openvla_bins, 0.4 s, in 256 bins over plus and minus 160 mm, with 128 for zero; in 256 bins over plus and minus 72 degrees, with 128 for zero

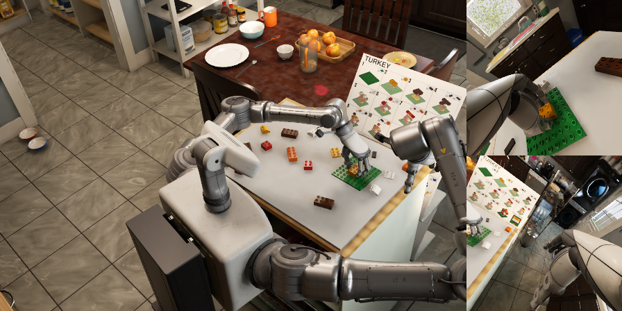R 509 58 1306, 11 73 67, 80 -47 38, 104, tips 9 -10 133, 25 112 135, 7 113 135, -11 113 131. L 436 51 1733, 12 73 68, -67 -44 60, 26, tips 15 -30 133, 26 -72 135, 7 -72 135, -11 -47 60. Base. Camera 1291, -11 -73 -67

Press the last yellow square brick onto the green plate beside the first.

128 128 128 128 128 128 255 128 128 128 128 128 128 128 128 128 128 128 128 129 130 130 128 128 128 26 128 128 128 128 128 128 128 128 128 128 128 128 128 128 128
